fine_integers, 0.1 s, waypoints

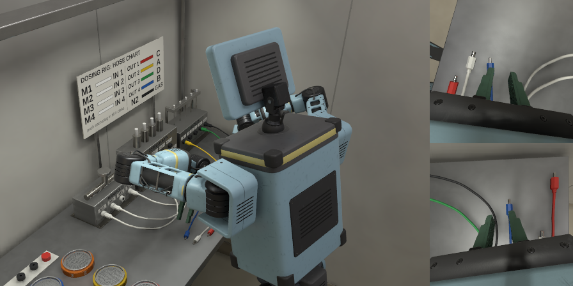R 494 -414 85, 25 -44 -86, -86 -51 0, 27. L 300 148 69, -16 48 -86, 94 33 0, 27. Base. Camera -715 1054 1218, 60 -62 -51, -70 -71 4
49356,-41402,8471,24300,-13902,6604,2705,29955,14783,6939,-15504,-21901,-4231,2719,0,0,0

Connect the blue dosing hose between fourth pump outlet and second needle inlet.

48277,-43769,5121,22753,-15792,6192,2705,27862,14546,5176,-13556,-22963,-3611,2719,77,21,5
